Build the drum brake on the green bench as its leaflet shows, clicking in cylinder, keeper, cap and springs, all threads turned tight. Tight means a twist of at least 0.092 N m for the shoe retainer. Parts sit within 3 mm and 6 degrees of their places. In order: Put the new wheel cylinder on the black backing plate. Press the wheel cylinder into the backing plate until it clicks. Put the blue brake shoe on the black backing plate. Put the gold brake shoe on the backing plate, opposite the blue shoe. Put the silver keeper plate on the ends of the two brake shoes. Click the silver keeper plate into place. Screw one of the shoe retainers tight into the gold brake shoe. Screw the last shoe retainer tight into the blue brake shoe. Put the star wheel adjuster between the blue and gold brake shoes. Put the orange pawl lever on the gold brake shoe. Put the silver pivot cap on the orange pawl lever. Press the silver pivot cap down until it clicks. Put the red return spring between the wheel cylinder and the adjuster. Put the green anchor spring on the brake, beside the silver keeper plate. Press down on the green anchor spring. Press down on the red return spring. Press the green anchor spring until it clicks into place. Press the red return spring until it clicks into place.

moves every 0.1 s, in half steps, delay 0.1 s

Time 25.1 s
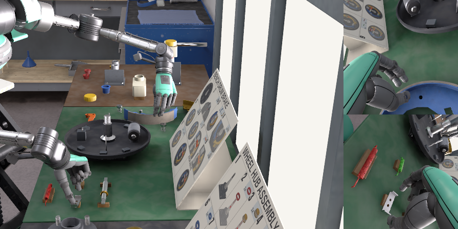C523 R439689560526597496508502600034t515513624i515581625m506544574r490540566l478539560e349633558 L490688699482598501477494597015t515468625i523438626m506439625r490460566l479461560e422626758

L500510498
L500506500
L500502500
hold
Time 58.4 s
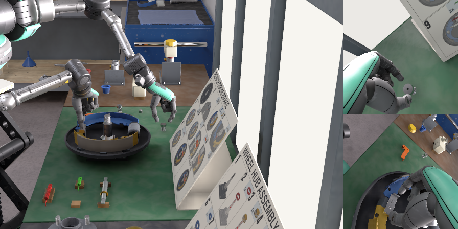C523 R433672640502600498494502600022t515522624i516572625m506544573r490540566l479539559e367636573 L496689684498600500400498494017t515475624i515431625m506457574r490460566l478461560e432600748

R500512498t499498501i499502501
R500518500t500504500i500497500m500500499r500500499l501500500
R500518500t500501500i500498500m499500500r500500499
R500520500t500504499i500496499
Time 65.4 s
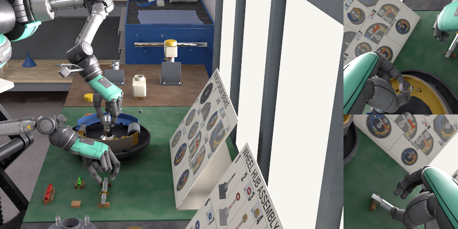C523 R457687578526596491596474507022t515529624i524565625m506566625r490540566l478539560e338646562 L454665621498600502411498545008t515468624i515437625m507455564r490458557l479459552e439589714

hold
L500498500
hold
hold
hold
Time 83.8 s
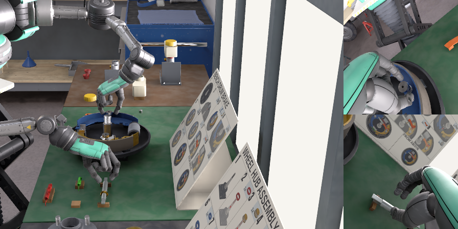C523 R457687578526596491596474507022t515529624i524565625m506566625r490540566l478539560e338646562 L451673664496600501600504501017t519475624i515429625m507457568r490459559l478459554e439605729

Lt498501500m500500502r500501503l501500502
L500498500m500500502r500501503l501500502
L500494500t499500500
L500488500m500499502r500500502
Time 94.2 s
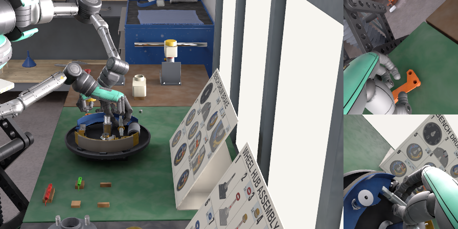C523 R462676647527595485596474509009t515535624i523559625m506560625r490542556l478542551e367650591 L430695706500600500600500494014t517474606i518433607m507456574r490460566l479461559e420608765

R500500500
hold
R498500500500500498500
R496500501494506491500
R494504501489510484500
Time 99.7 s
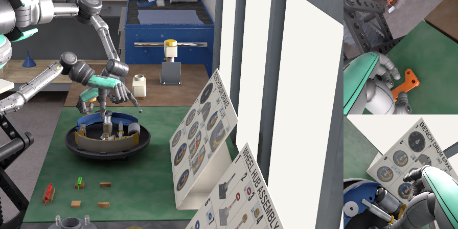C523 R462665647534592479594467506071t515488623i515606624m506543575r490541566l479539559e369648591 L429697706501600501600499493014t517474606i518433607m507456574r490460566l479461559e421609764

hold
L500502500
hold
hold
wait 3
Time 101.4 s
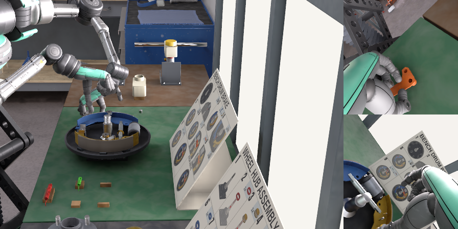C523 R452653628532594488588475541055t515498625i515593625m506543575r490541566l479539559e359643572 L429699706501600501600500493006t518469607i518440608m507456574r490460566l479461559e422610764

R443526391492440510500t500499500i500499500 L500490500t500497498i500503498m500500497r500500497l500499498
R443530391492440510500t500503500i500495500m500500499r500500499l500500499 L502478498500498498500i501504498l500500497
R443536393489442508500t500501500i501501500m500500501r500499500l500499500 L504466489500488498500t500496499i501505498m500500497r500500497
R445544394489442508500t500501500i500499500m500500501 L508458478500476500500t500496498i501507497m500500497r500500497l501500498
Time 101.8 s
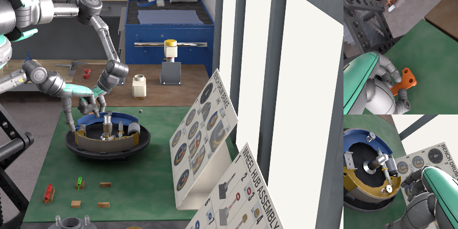C523 R439658606529596495563485576051t515500625i515589626m506543573r490541565l479539559e340634554 L429696706501600501600499495006t518468606i518440608m507456571r490460563l479461557e421609765

R446552396487440507500t500500499i500504499r500500501l500500501 L512454469500458502500t500495498i501508497m500500497r500500497l501499498e495484507
R448558398487440505500 L517454460500444502500t500493497m500500497r500500497l501499498
R449566402487440505500 L520456454500438500500
R450572410486442503500i500501500 L519458452500438500500m500500497r500499497l500500498
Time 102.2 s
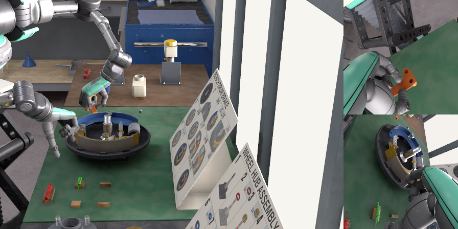C523 R427669585527596498525495597052t515501624i515593625m506543574r490540566l479539560e330631550 L432687699500600502596499528006t518469607i518440609m507456567r490460560l479460554e420606766

R458574429490454502500 L521462449500438500500
R470570447492468501500 L521464449500436500500i502508496m500500497l500499498
R482558469494484501500 L521464449500436500500
R491540485 L523466449500436500500m500499498r500499499l500499499
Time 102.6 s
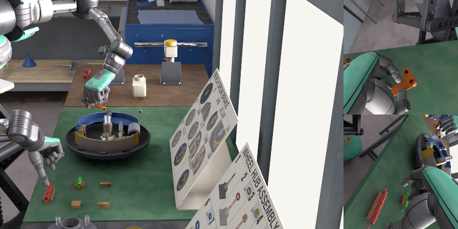C523 R419684571527596500495501600053t515500624i515594625m506543574r490540566l479539560e329632551 L437679688500600503573499568006t518469607i519441609m507456564r490459557l479459552e418605768

R497522494 L522468447500438500500
L522470445500438500500e502486500
L522470445500436500500t501493496r499499499l500499499
L522470445500436500500
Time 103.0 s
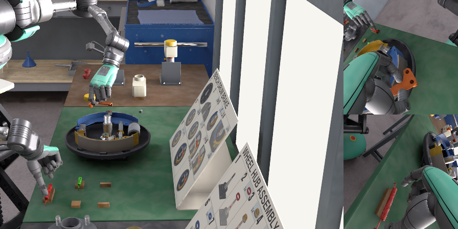C523 R419688570526596499495502600053t515500624i515594625m506543574r490540566l479539560e329634551 L442672676498600503535498594006t518469607i519441609m507455563r490458557l478459551e418604768

L522474445500436500500
L524474443498436500500
L524476443498436500500
L524478443500438500500
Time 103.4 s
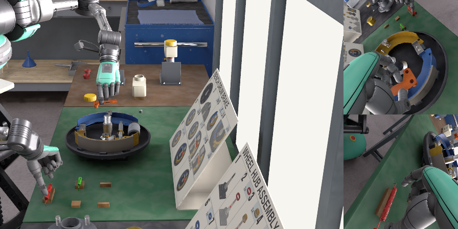C523 R419688570526596499495502600053t515500624i515594625m506543574r490540566l479539560e329634551 L447667664496600502489498599006t518469607i519441609m507455563r490458556l478458551e420602766

L522480443500436500500
L524482443500436500500e537484450
L525486440500436498500e542484433
L525490440500436498500e543488425
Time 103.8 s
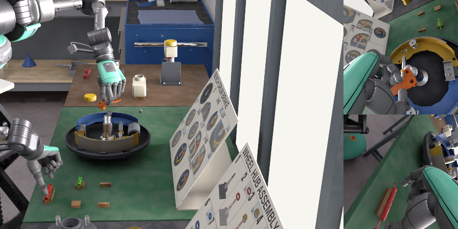C523 R419688570526596499495502600053t515500624i515594625m506543574r490540566l479539560e329634551 L452663651495600500446498584006t518468607i519441609m507455563r490458556l478458551e427599757

L523494441500436500500
L523500441500434500500
L523508441500434500500
L522520445500438498500
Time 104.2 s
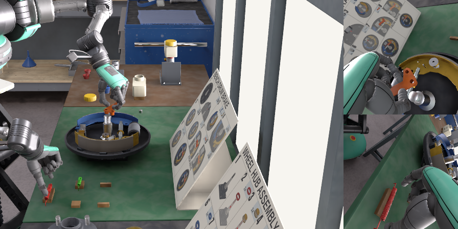C523 R419688570526596499495502600053t515500624i515594625m506543574r490540566l479539560e329634551 L457662638496600498413498550006t518468607i519441609m507455563r490458556l478458551e436597739

L518532454500450498500e516512413
L514542465500464500500e509516429
L508544480500480500500e504518455
L502538491
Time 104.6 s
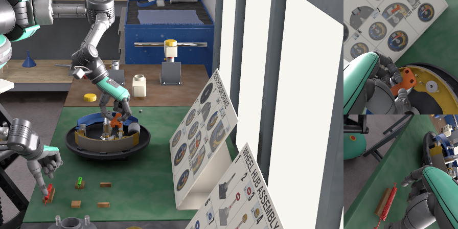C523 R419688570526596499495502600053t515500624i515594625m506543574r490540566l479539560e329634551 L460669629497600497402497519006t518468607i519441609m507455563r490458556l478458551e440600721

L500520498
hold
L500500500
hold
L500500500498498500500
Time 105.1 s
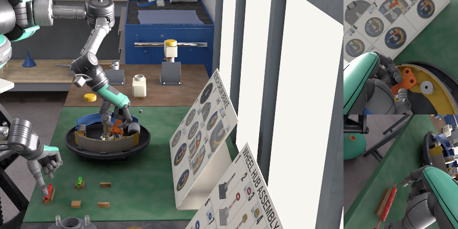C523 R419688570526596499495502600053t515500624i515594625m506543574r490540566l479539560e329634551 L461673629497600497402498518006t518468607i519441609m507455563r490458556l478458551e440603718

L500500502492494501500
L502502502486492503500
L500506502488494502500
L500508500
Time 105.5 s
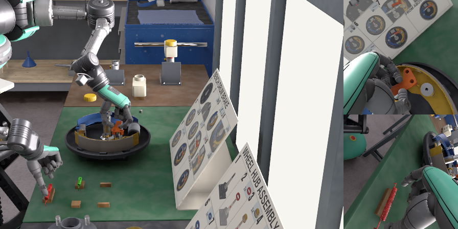C523 R419688570526596499495502600053t515500624i515594625m506543574r490540566l479539560e329634551 L461674629496599490401498514006t518468607i519441609m507455563r490458556l478458551e440604720

L500510500
L500510500
L498512500
L498516500
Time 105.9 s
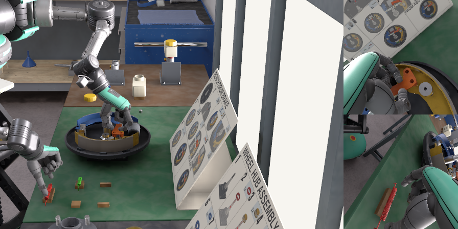C523 R419688570526596499495502600053t515500624i515594625m506543574r490540566l479539560e329634551 L461676628496599489401498514006t518468607i519441609m507455563r490458556l478458551e440605720

L500516500
L500512500
L500508500
L500506500
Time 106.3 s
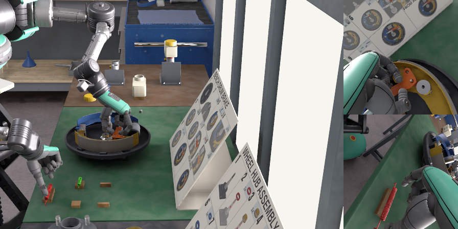C523 R419688570526596499495502600053t515500624i515594625m506543574r490540566l479539560e329634551 L461679629496599489401498514006t518468607i519441609m507455563r490458556l478458551e440607720

hold
hold
hold
Lt500496498i500504498
Lt499500500i500501500
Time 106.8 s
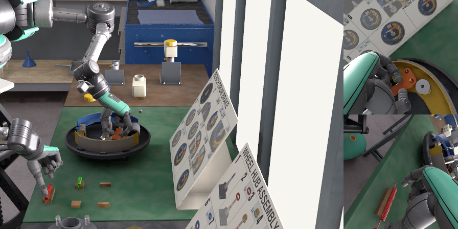C523 R419688570526596499495502600053t515500624i515594625m506543574r490540566l479539560e329634551 L461680628496599489401498514006t518468607i519441609m507455563r490458556l478458551e440607720

Lt500501500i500499500
Lt500502500i500498500
Lt500503500i500497500
Lt500503499i499494499m500501505r500500503l500502503
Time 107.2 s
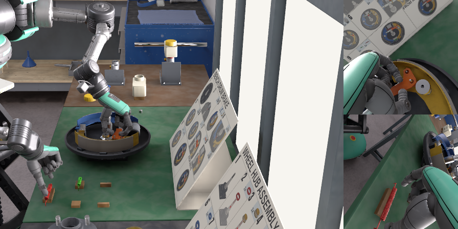C523 R419688570526596499495502600053t515500624i515594625m506543574r490540566l479539560e329634551 L461680628496599489401498514007t518469607i519440609m507455563r490458556l478458551e440607720

Lt500501499i499496499m500501506r500501504l501503505
Lm500500507r500502507l500501503
L500496500m499500506r500500504l501501505
L500490500t499500500m499500505r500500503
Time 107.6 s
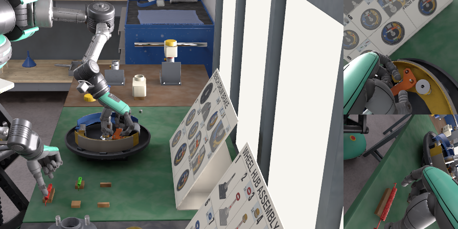C523 R419688570526596499495502600053t515500624i515594625m506543574r490540566l479539560e329634551 L461680628496599489401498514012t518472606i518435608m507456569r490459561l478460555e440607720

L498476500r500500502l501501504
L498464500r500500502e501478504
L500458500r500500502
L500462502r500501501
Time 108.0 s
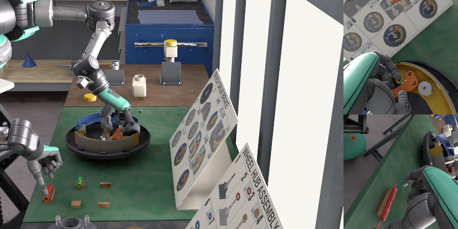C523 R419688570526596499495502600053t515500624i515594625m506543574r490540566l479539560e329634551 L461675628496599489401498514012t517472606i518434608m506456574r490459564l479461559e440605720

L500474502r500501501
hold
hold
hold
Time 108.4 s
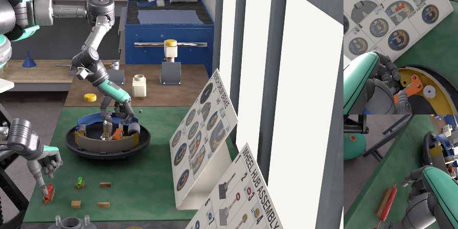C523 R419688570526596499495502600053t515500624i515594625m506543574r490540566l479539560e329634551 L461670629496599489401498514012t517472606i518434608m506456574r490460566l479461560e440602721

Lt500500501i499499502
Lt501506509i498491511
Lt501521517i497476517
Lt500533515i498469512
Lt498532507i500475504
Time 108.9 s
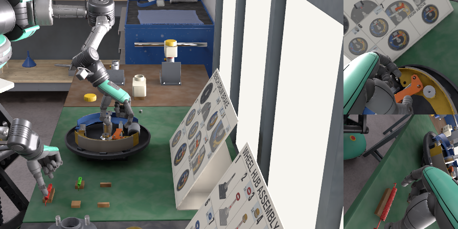C523 R419688570526596499495502600053t515500624i515594625m506543574r490540566l479539560e329633551 L461670629496599489401498514035t518486621i515416624m506456574r490460566l479461560e440602721

Lt498518500i501485499
Lt498508498
hold
hold
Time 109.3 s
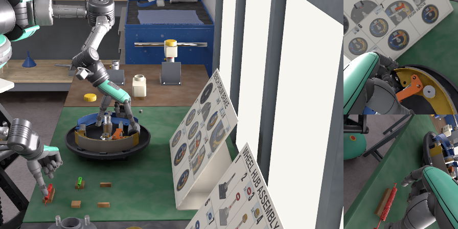C523 R419688570526596499495502600053t515500624i515594625m506543574r490540566l479539560e329633551 L461670629496599489401498514070t516511623i515396624m506456574r490460566l479461560e440602721

hold
hold
L501480508500496500500t500490502i500504501
L502462522502492500500t500485502i500509501
L505458548502484500500t500484501i500512500
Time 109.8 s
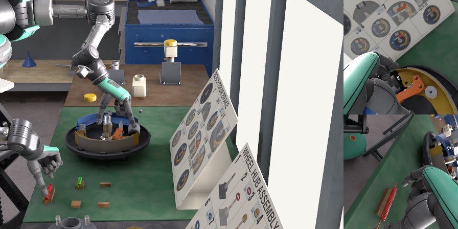C523 R419688570526596499495502600053t515500624i515594625m506543574r490540566l479539560e329634551 L461667630497599489401498512064t515507624i515400626m506456574r490460566l479461560e440602722

L510464573502474500500t500488500e493480548
L512476595504466501500t500489500i500504498e489482559
L513490610504464501500t500487500i500506499e484492564
L515500613504462501500t500488500i500511500e479500571
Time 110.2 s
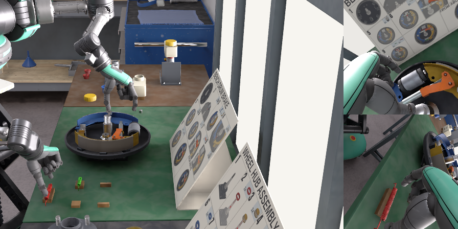C523 R419688570526596499495502600053t515500624i515594625m506543574r490540566l479539560e329634551 L463661646499600491400498492041t515490625i515411625m506456574r490460566l479461560e438598732

L513510613506462501500t500490500i500513500e477506570
L513516613506462501500t500491500i500512500e473506564
L513522612506462501500t500492500i500512500e471510562
L515524611504462501500t500501499i500503500e468508559
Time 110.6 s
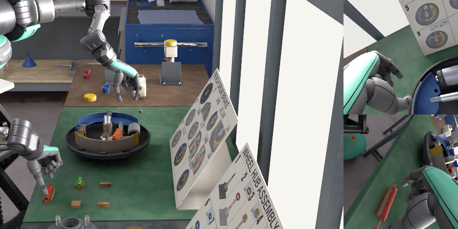C523 R419688570526596499495502600053t515500624i515594625m506543574r490540566l479539560e329634551 L467663670501600493406498465020t515476625i516426625m506456574r490460566l479461560e433599747

L513530610505462503500t500496499i500506499m500500499r500500499l500500499
L514532607505462503500t500499500i500502500m500500501r500500501l500499500
R500498500 L514534607505462503500t500497500i499504500r500500501
L514540605504462501500t500498500i499503500
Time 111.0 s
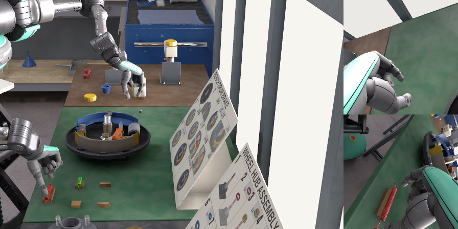C523 R419688570526596499495502600053t515500624i515594625m506543574r490540566l479539560e329634551 L470670694500600496420498440015t515473624i516432625m506456574r490460566l478461559e426601759

L513546603504462501500t500496499i500503499m501500500r500500499
L512552597503464504500t500499500i500501500r500500499l500501500
L511558592503464504500t500499500i500502500
L508560576502472502500t500495499i501506499m500500498r500500498l501500498e490504510
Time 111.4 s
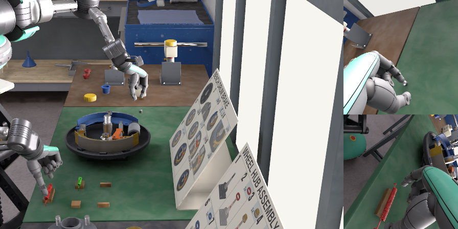C523 R419688570526596499495502600053t515500624i515594625m506543574r490540566l479539560e329634551 L473680715499600498439498421011t515471624i515434625m507457574r490460566l478461560e419605767

L507558556502484500500t500501500i500501500m499500500r500500501l501500500
L504546532502492500500t500498500i500501500r500500501
L501536514t499503501i499497501l500500501
L500518502t500502501
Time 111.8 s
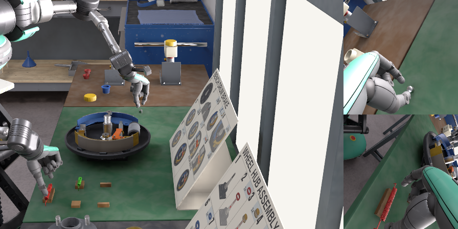C523 R419688570526596499495502600053t515500624i515594625m506543574r490540566l479539560e329634551 L474691726498600499449499414008t515469624i516437625m506457574r490460566l479461559e418606768

L500506500
hold
hold
L498508500
L498516500
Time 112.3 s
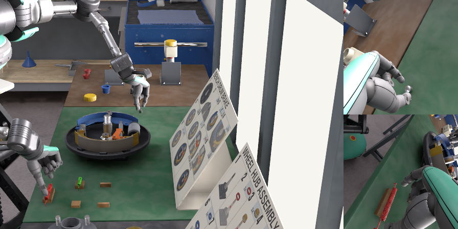C523 R419688570526596499495502600053t515500624i515594625m506543574r490540566l479539560e329634551 L474693726498600500449499414011t515472625i515435625m506457574r490460566l479461560e418607768

L500518500
L500514500
L500508500
hold
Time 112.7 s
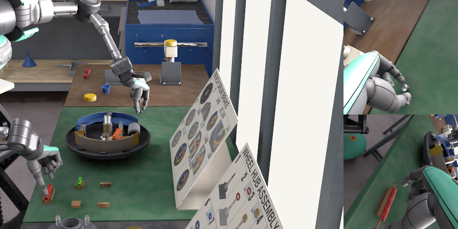C523 R419688570526596499495502600053t515500624i515594625m506543574r490540566l479539560e329634551 L474696726498600500448499414011t515472625i515435625m506457574r490460566l479461560e419607767

hold
Lt500496500i500503500
Lt500494500i501505500
Lt500494500
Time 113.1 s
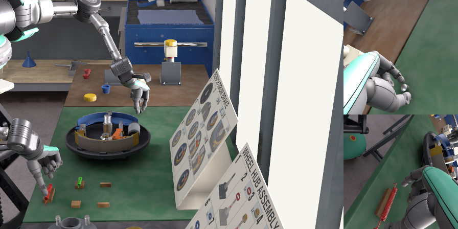C523 R419688570526596499495502600053t515500624i515594625m506543574r490540566l479539560e329634551 L474697726499600500449499414009t515470625i515436626m506457574r490460566l479461560e419608767

Lt500495500i501506500
Lt500495500i500505500
Lt500497499i500503499
Lt501493497i501507497m500500498r500500498l500500498
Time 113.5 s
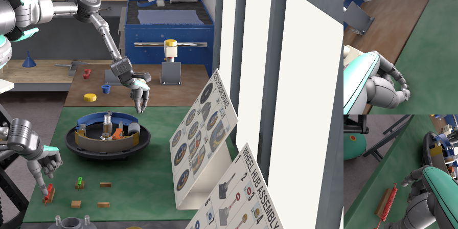C523 R419688570526596499495502600053t515500624i515594625m506543574r490540566l479539560e329634551 L474696726499600500449499414003t515465625i516440626m506457574r490460566l479461560e419608767

Lt501489496i502511496m500500497r500500497l501500497
Lt501488496r500500497
L500490500m500500497r500500497l501499497
L499478496500502500500i501511496m500500497r500500497
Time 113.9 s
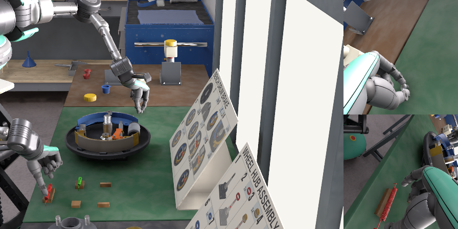C523 R419688570526596499495502600053t515500624i515594625m506543574r490540566l479539560e329634551 L473697726498600500449499414001t515465624i516441625m506456571r490460563l479461557e419608767

L498462480500510498500m500500497r500500497l500500498
L494450458500522500500m500500497r500500497l500500498
L491442429500538500500
L488442405500552500500m500500497r500499497l500499498
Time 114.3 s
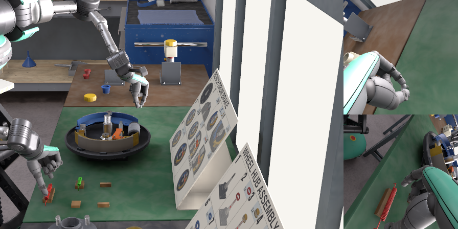C523 R419688570526596499495502600053t515500624i515594625m506543574r490540566l479539560e329634551 L473688720499600500439499421001t515465624i516441625m506456567r490460559l479460554e418606768

L487446390498560500500
L487448387498562500500m500500497l500499498e523486473
L484454385500562500500e529482468
L484458383500562500500m500499498r500499499l500499499e531482461
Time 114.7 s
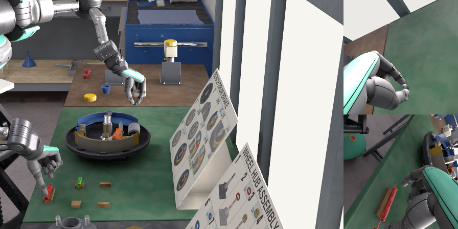C523 R419688570526596499495502600053t515500624i515594625m506543574r490540566l479539560e329634551 L470676696499600500411499454002t515465624i516441625m506456564r490459557l478459552e422604764

L484462383500562500500e532486455
L486462381498562500500e531488451
L486468381498560500500r499498499e531490449
L485470379498560500500e532486441
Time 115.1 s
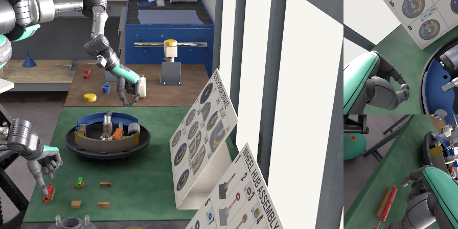C523 R419688570526596499495502600053t515500624i515594625m506543574r490540566l479539560e329634551 L466669671498600501400498498002t515465624i516441625m506455563r490458556l478458551e429601755

L485474379498562500500e529486439
L485480377498562500500e528490432
L485488377498560500500e525494430
L483498379498558500500e522500425
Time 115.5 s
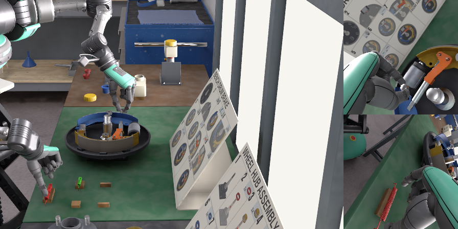C523 R419688570526596499495502600053t515500624i515594625m506543574r490540566l479539560e329634551 L463664645498600502409498542002t515465624i516441625m506455563r490457556l478458551e435598741

L487514397498546500500e517508430
L491528418498530500500e512514437
L495534450498514500500
L498532478
